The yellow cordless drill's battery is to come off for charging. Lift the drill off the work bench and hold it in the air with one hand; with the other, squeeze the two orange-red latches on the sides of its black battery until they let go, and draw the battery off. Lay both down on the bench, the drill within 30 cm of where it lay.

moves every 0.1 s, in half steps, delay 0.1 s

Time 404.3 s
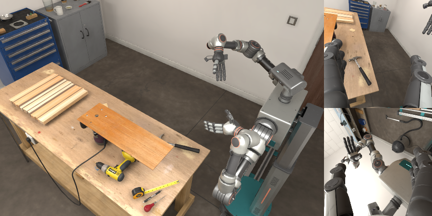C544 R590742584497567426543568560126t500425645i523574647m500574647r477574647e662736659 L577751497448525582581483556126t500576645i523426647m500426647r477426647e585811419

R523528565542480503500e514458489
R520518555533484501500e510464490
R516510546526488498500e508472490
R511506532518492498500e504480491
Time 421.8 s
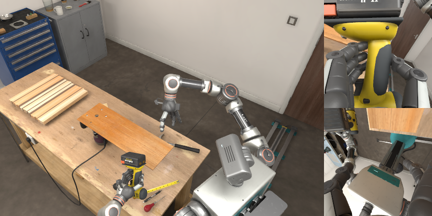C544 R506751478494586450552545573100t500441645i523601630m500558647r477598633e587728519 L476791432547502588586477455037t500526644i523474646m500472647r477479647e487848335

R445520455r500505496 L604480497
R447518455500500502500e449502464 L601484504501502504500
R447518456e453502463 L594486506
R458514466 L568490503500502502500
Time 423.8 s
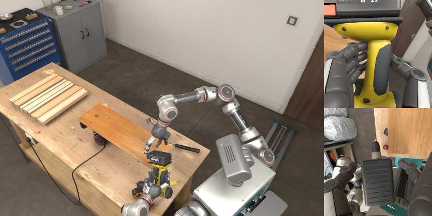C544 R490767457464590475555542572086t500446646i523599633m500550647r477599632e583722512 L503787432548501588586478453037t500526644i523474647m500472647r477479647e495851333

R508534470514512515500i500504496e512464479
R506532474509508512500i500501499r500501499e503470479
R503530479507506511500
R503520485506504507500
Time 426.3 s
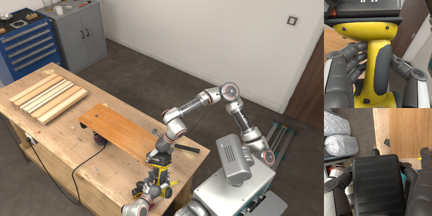C544 R490777450449586491556541572062t500456645i523583643m500536646r477588640e585711504 L503787432548501588586480453037t500526644i523474646m500472647r477479647e496851333

R487506505506506509500 L506494499504506507500t500472488i500519495m500517495r500516494
R485508505506506509500 L508492498504506509500
R485510505506508509500i500500499 L510492500504506509500
R483510506504508509500 L512490499505506511500
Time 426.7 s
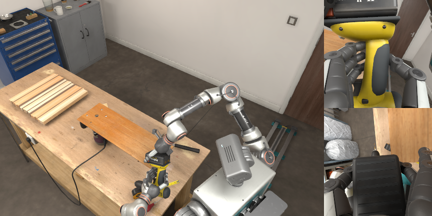C544 R488777451445584495556541572062t500456645i523581644m500536646r477589640e585709502 L502788433550501587585482451036t500522643i523470646m500468647r477476647e495852334

R481512506504506509500t500531493i500500499 L514488499507506511500
R481512506504506509500i500497501r500499501 L516488498507506511500
R479514509 L516488498507508511500
R477514509 L518486498507508513500t500478490
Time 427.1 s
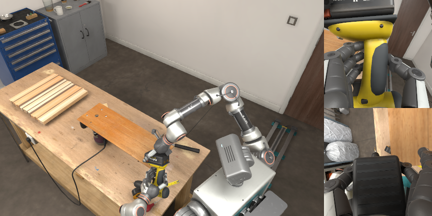C544 R487778451444583496556541572061t500457644i523580644m500536646r477591638e584709502 L501788433550501587586484451036t500521643i523467646m500467647r477475647e495852334

R477514509 L516486498509508512500
R492508500 L506490501507506511500
hold
R499506494503504503500
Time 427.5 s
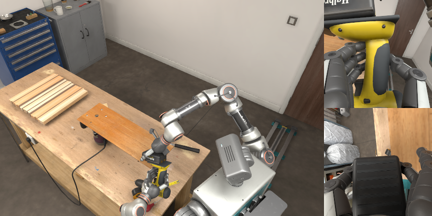C544 R483779453443582497556542572061t500457644i523578645m500536646r477590639e582710502 L503788432553500585585488448036t500524644i523470646m500470647r477478647e495852335

hold
L505490503
R493502504
R484492518
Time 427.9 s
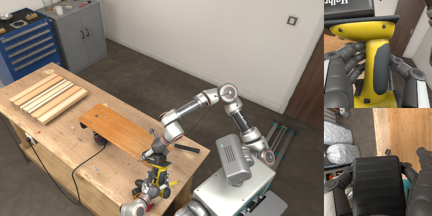C544 R483779453443582497556541572061t500457644i523578645m500536646r477590639e582710501 L503788432552500585585488448036t500524644i523471646m500470647r477478647e495852335

R480476531
R486460538
R510458543502498502500
R545466547506490501500e555498535
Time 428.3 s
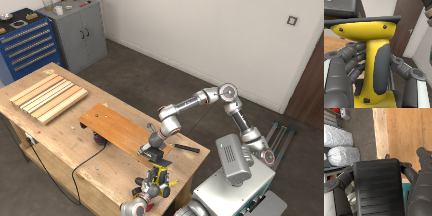C544 R479774461442582498556541572062t500457644i523578645m500536646r477589640e583712504 L503787432553500585584491447036t500524644i523472646m500470647r477478647e495852336

R576476548508484498500e576500547
R592486545507480496500e586506553
R598494544507480496500 L492498500498500502500
R598498544509480496500 L467502497496498499500
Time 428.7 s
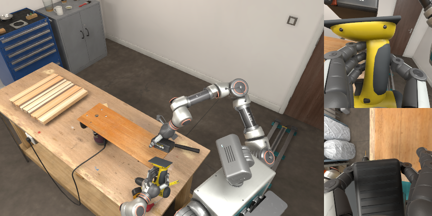C544 R499770472443582496545536582062t500457644i523578645m500536646r477589640e603713516 L502787432554500584584491447036t500525644i523472646m500471647r477478647e494852336

R596498542509478496500 L439504495495496497500
R594498543509478494500 L419506494495496497500
R596498542509480494500e593532532 L406510494493496497500
R597496542509480494500e598532525 L402512499493494495500
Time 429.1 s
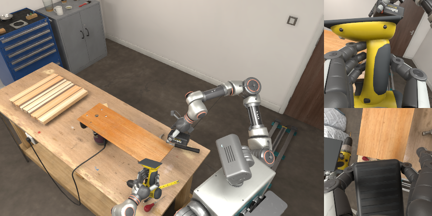C544 R517770481445583493534529590062t500457644i523578645m500536646r477589640e619718524 L488789431552500586585486449036t500525644i523472646m500471647r477478647e492851335

R597496542509478494500e597538519 L403514507493494497500
R598496544509478494500e596544515 L405520517493494497500
R596502546509478494500e595548512 L410526528494494499500
R594512545509476494500e592552506 L417532541494494499500
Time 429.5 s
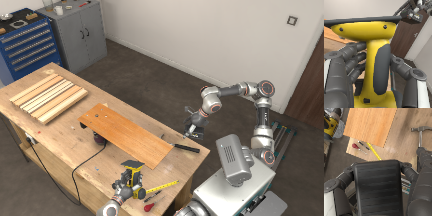C544 R541770492449586491517521596062t500457644i523578645m500536646r477589640e647730529 L464795435548501588586480453036t500525644i523472646m500471647r477478647e482847339

R588528544511474495500e584558502 L425536552494494501500
R577548542511474495500e571560498 L431538558495492503500
R562568537511474493500e555556498 L434540562495492503500
R544584533511474493500e539550500 L436542563495494503500
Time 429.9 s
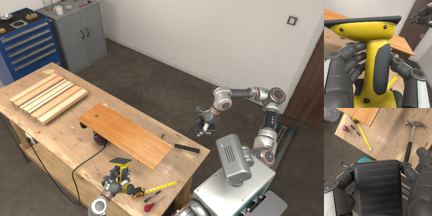C544 R556778500452587489500513599062t500457644i523578645m500536646r477589640e661740529 L449804446544503590588478457036t500525644i523472646m500471647r477478647e478845345

R531592528511476493500e525548503 L436542563495492503500
R522594524511476495500e517540502 L437542565497492503500
R519596522511476495500e509536502 L443544564495494503500
R521594522511478495500e511534502 L449544567493496506500
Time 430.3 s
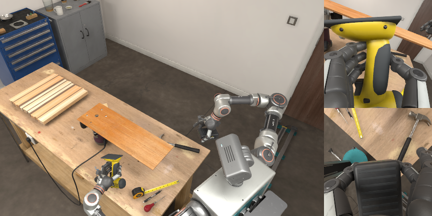C544 R562799506457590487481505598062t500457644i523578645m500536646r477589640e668751529 L435815460541505591589477461036t500525644i523472646m500471647r477478647e472843358

R521594522511478495500e509534502 L463546566490496510500
R522594524511478495500e502530502 L483546561489498513500
R515590519509480496500e495526505 L502546555487502515500
R505582511508484498500e488520509 L515544550486504520500
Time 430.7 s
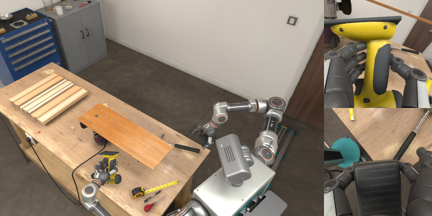C544 R566824512462592487463498593062t500457644i523578645m500536646r477589640e670761530 L428828476540514591591481463036t500525644i523472646m500471647r477478647e468839372

R492572500506488499500e472516514 L523544546484506520500
R477558489e459512519 L526546543482508520500
R463544480500500502500e445506520 L525542537482508522500
R455532475e441502521 L524534525482510522500
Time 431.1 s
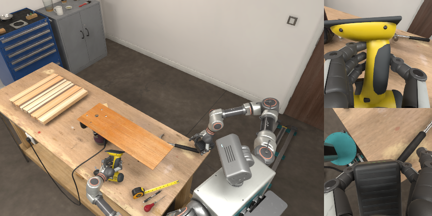C544 R560839511462592487458496591062t500457644i523578645m500536646r477589640e661764533 L433840486542529586591490459036t500525644i523472646m500471647r477478647e467837378

R455522473500500502500e439500520 L525530519482512522500
R453514472501500504500e436500516 L528530514481512525500
R451512472499500504500e438502514 L527530512479512525500
R451514474497500505500e441506511 L525530513475514524500
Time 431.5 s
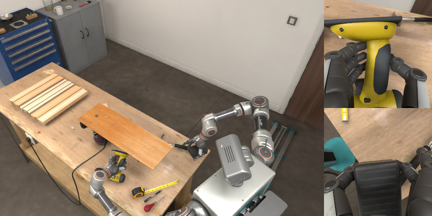C544 R549844505460591486458495591062t500457644i523578645m500536646r477589640e647765537 L439848490543547577588499452036t500525644i523472646m500471647r477478647e464834380

R452518476497500507500 L523528511473514525500
R453526474496500509500 L520526508472512523500i500519496m500516496r500515495
R455530475496500509500 L518522506472512521500
R458534477496500509500 L516522507472510521500
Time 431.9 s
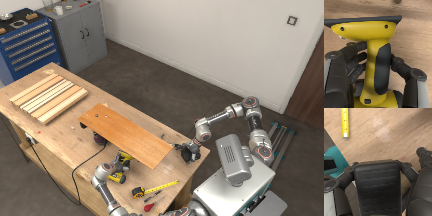C544 R539849500455588483458496591062t500457644i523578645m500536646r477589640e639767539 L443855492540566563583503444036t500525644i523473646m500471647r477479647e461830383

R463538480496500511500 L514520507471508519500
R467542483496500511500 L512518508473506516500t500472488i500519495
R472540486496500509500 L510512506478504513500
R479536488e473524498 L507506503486502509500
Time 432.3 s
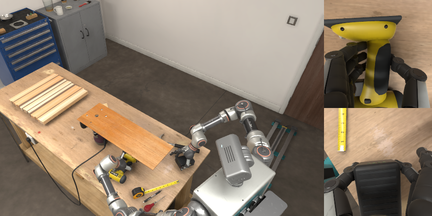C544 R530858495449584480458496591062t500457644i523578645m500536646r477589640e630775539 L446861494534582546580501440036t500525644i523473646m500471647r477479647e459824390

R486530491499502504500e477516497 L502502500493502506500
R490526492
R494518493
R498506498500500500500
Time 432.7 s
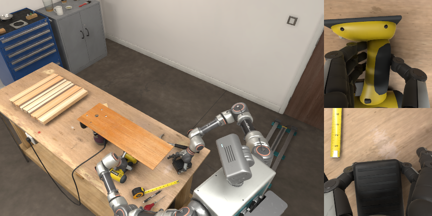C544 R527866493446582480459496591061t500457644i523578645m500536646r477589640e624781538 L446862494532585542579501439036t500525644i523473646m500471647r477479647e459822392

L500494500
hold
hold
L500490498500500502500
hold
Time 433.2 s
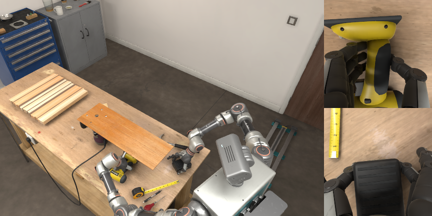C544 R527866494446582480459496591061t500457644i523578645m500536646r477589640e624781538 L446862494532585543579501439036t500525644i523473646m500471647r477479647e459822392

L500494498498500502500
hold
R500500500t500528495m500458484 L502504500500502500500t500475490i500517496m500514497r500513495
Rt500513499m500480496 Lt500488497i500508499m500507499r500506498
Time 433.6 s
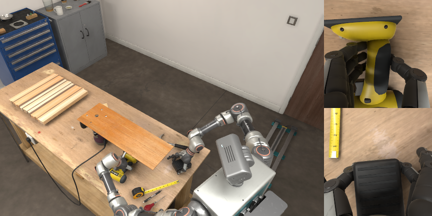C544 R527866494446582480459496591061t500457644i523578645m500536646r477589640e624781538 L446862494531585543579502439036t500525644i523473646m500471647r477479647e459822392

R502500498t500499500m500500501 L502498500498500500500t500501500i500500501m500499500r500499500
Rt500499500m500501500 Li500499500r500499500
Rt500499500m500501500 Lt500501500i500499500m500498500r500498500
Rt500500499 Lt500501500i500498500m500498500r500498500
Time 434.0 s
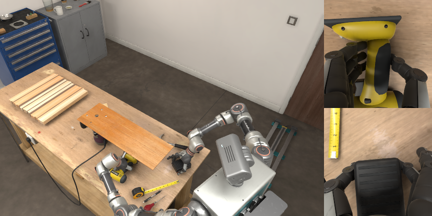C544 R526866494446582480459496591070t500453645i523578645m500541647r477589640e624781538 L446863494532585543579501439041t500528645i523471647m500469647r477477648e459822392

Rt500498500m500500499 Lt500503500i500496500m500497500r500497500
Rt500492500i500511494m500509499r500506495 Lt500510500i500490500m500492500r500486499
Rt500488500i500514492m500514499r500507495 Lt500516500i500485499m500487499r500480498
Rt500492501i500518489m500511500r500508494 Lt500513500i500490499m500490499
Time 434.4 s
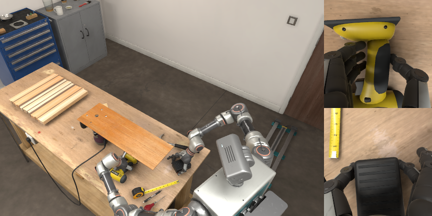C544 R527866493446582480459496591075t500451644i523580644m500543647r477590639e624781538 L446862494532585543579501439048t500531645i523467647m500466647r477471648e459822393

Rt500498500i500514491m500504500r500509493 Li500496499m500496499r500493499
Rt500502500i500510493r500505495 Lr500499500
Rt500503500i500505496 Lm500501500
R500490500i500502498r500504496 L497488495
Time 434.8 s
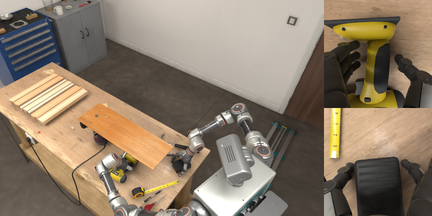C544 R527866493446582480459496591091t500445645i523601631m500553646r477599632e624781538 L446862494532585543579501439068t500543645i523458646m500457646r477457646e459822392

R500476500i500501499r500502498 L493472489498500498500r500501500
R500458500i500502498r500505496 L490460482
R502446502i500503497r500502498 L486456474
R509438502r500504496 L479456462
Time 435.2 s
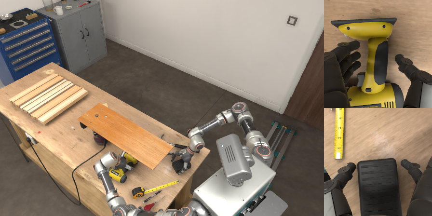C544 R527859493446582480459496591090t500445645i523600631m500553646r477599633e627777539 L445855491532585542579500439068t500544645i523458646m500458646r477457646e456819390

R515434503r500504496 L469456445
R524434505r500503498e537460502 L466458432
R533438509 L467458425
R537440510r500504496 L468458423
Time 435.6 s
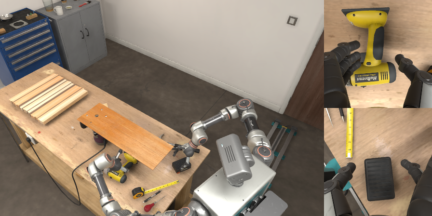C544 R531845495446582480459495591090t500445645i523600631m500553646r477599632e635769539 L438846478532585542579500439068t500544645i523458646m500458646r477457646e450817378

R539442512 L473454424e485488444
R535450511 L476458430
R528458508 L477462435
R522468505 L480472449
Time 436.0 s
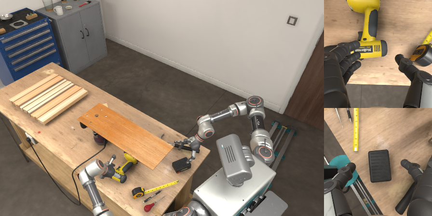C544 R538834497446582480459495591090t500445645i523600631m500553646r477602629e644765538 L432837463532585542579501439068t500544645i523458646m500458646r477457646e448815368

R513478505 L486482464
R507488505 L494490481
hold
R500500500
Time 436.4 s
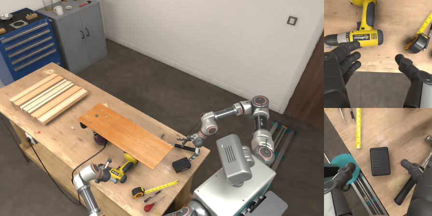C544 R542828498446582480459496591090t500445645i523600631m500553646r477602629e650763537 L429833455532585542579500439068t500544645i523458646m500458646r477457646e446812361

hold
hold
hold
hold
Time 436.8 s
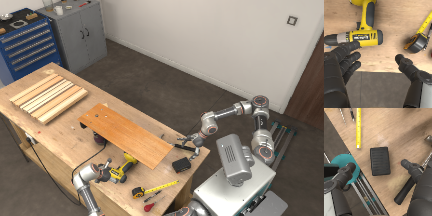C544 R542828498446582480459496591090t500445645i523600631m500553646r477602629e650763537 L429833455532585542579500439068t500544645i523458646m500458646r477457646e446812362

hold
hold
hold
hold
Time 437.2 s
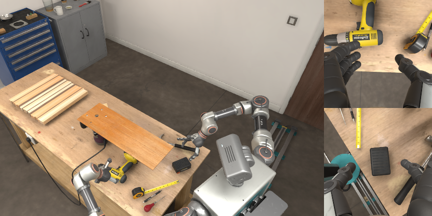C544 R542828498446582480459496591090t500445645i523600631m500553646r477602629e650763537 L429833455532585542579500439068t500544645i523458646m500458646r477457646e446812362

hold
hold
hold
hold
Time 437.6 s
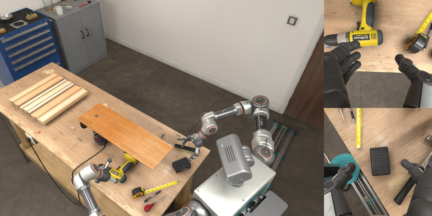C544 R542828498446582480459496591090t500445645i523600631m500553646r477602629e650763537 L429833455532585542579500439068t500544645i523458646m500458646r477457646e446812362

done
